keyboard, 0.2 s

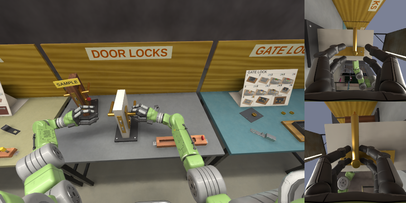R -114 540 453, -96 0 28, 0 100 -1, 18, tips 18 -17 145, 18 17 146, -18 20 146, -18 -18 146. L -339 540 441, 92 0 38, 0 -100 0, 46, tips 19 31 147, 18 -31 147, -18 -31 146, -18 30 146. Base. Head -3 45. Camera 747, 0 71 71, 100 0 0

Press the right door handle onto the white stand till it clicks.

R> z6 thumb 0 -3 1 index 0 3 0 ring 0 -2 1 L> x1
